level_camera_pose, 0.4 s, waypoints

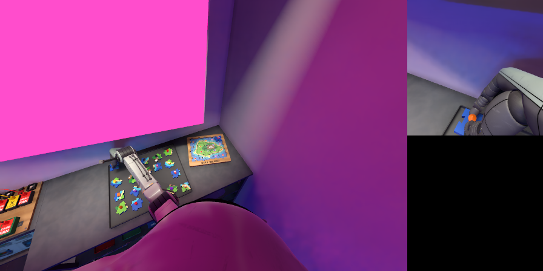R -565 783 426, -44 87 -24, -48 0 88, 0, tips 19 42 148, 22 69 150, 9 53 76, -14 50 69. Base. Head 9 50. Camera 868, 0 76 65, 100 0 0
R359696357456587476452500588000t500500500i500500500m500500500r500500500 B500500500 E500500

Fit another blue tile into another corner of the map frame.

R360696357457587476452500588000t501511497i501490497m500502499r500501499 E498501
